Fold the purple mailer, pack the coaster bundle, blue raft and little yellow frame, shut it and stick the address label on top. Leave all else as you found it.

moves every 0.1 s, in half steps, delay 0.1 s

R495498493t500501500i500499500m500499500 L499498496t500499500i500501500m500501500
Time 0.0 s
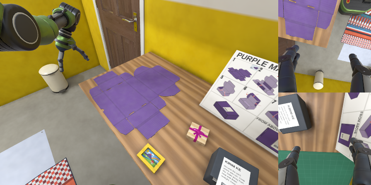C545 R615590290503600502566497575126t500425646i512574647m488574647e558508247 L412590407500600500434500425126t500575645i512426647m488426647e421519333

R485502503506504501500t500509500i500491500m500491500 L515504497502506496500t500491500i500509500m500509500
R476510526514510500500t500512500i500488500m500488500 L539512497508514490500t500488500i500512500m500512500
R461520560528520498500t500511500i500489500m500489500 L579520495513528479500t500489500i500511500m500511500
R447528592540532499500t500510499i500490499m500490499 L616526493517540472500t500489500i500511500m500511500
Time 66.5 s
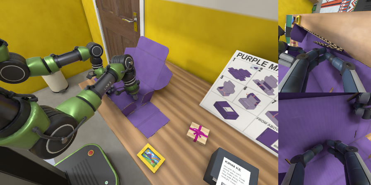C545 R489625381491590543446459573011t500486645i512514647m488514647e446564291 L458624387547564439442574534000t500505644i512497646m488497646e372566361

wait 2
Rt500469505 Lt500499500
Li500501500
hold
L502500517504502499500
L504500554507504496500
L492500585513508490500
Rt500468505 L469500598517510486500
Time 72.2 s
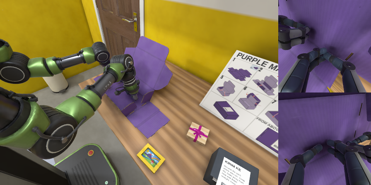C545 R489625381491590543446459573012t500485645i512514647m488514647e446564291 L479623403562578489441555559000t500506644i512497646m488497646e375565361

hold
Rt500467504
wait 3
L494502500
Rt500468505 L464502506493506498500
L429502518486512497500
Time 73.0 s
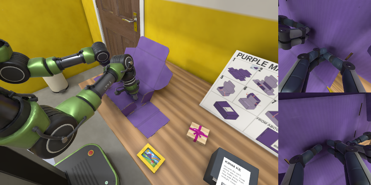C545 R488625381491590543446459573012t500485645i512514647m488514647e446564291 L478623404562578489441555559000t500505644i512497646m488497646e375565361

L411504543475522497500
Rt500469505 L411504568466528496500
L424500591465532498500
L439494599469528499500
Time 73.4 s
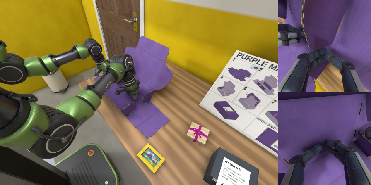C545 R488625381491590543446459573012t500485645i512514647m488514647e446564291 L465623410561574471449565557000t500505644i512497646m488497646e371566361

L460492574480520499500
Rt500470505 L478494540490512501500
hold
hold
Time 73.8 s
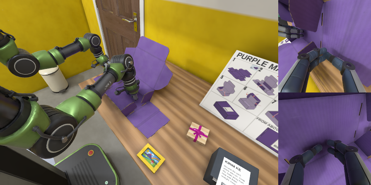C545 R488625381491590543446459574012t500485645i512514647m488514647e446564291 L458622422557569456456572554000t500505644i512497646m488497646e377565369

hold
Rt500471506
L493500507497500500500t500502500i500498500m500498500
L477492516493502498500t500513502i500486502m500486502
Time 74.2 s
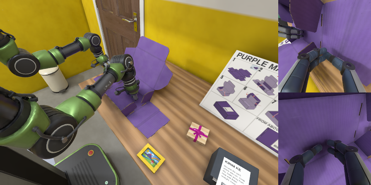C545 R489625381491590543446459573012t500485645i512514647m488514647e446564291 L458622422557569455456571554000t500505644i512497646m488497646e377565370

Rt500471505 L448482535483506497500t500525502i500474501m500474501
L418472556473510492500t500527501m500475500
L393470574466516488500i500480499m500480499
L381478580461518482500
